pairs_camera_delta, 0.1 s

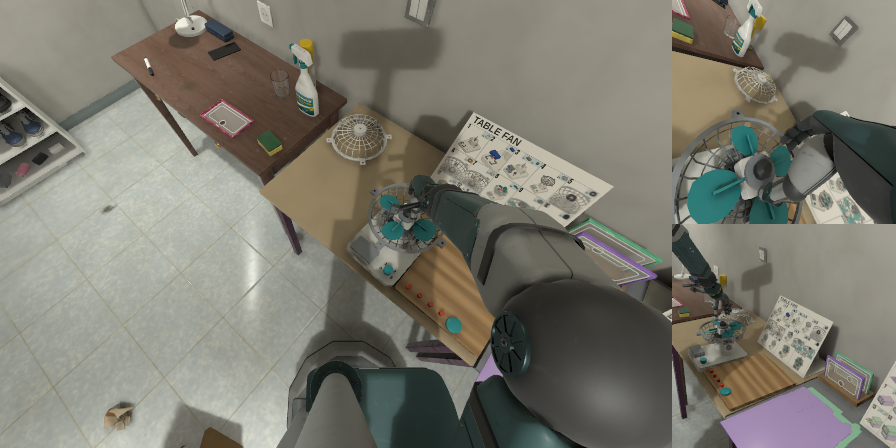R 210 -55 745, 0 42 91, 17 -89 41, 67, tips 15 6 124, 21 88 125, 4 87 125. Base. Head 90 65. Camera 884, 0 -42 -91

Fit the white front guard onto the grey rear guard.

position x=+0 y=+0 z=+0 rotation rx=+0.0 ry=-0.1 rz=+0.0 grip=-1 thumb thumb_x=+0 thumb_y=+0 thumb_z=+0 index index_x=+0 index_y=+1 index_z=+0 middle middle_x=+0 middle_y=+0 middle_z=+0 | base forward=+0 left=+0 turn_left=-0.2
